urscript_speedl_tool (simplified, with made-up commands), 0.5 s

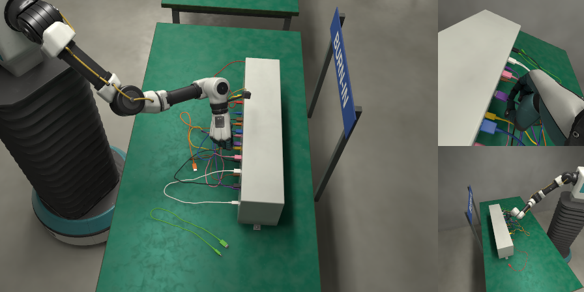R 83 1237 871, 29 95 -5, -14 -1 -99, 0, tips 17 38 106, 19 51 108, 7 44 67, -10 41 60, -21 40 54. Base. Camera 1344, 3 82 57, 100 -3 0

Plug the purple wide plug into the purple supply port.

speedl(in_tool([0.007, 0.001, -0.003, 0.01, -0.03, 0.01]), a=5)
rq_move(255)
set_thumb([0.001, 0.008, -0.007])
set_index([0.002, -0.006, -0.007])
set_middle([0.000, 0.002, -0.007])
set_ring([0.000, 0.003, -0.006])
set_little([-0.001, 0.003, -0.004])
set_base([0.000, 0.000, 0.000])
